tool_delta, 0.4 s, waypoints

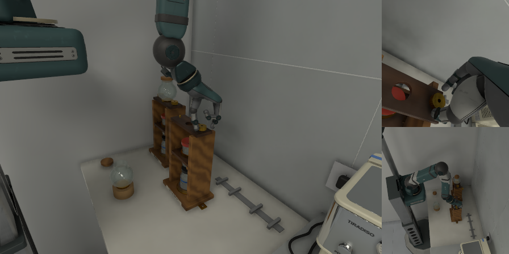R 53 247 566, 0 100 0, 95 1 31, 23, tips 11 19 124, 15 70 125, 7 43 74. Base. Camera 540, 2 41 91, 100 -4 0

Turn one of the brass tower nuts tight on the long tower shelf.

R522485500500500494492t507507500i500499500m500500500 B500500500
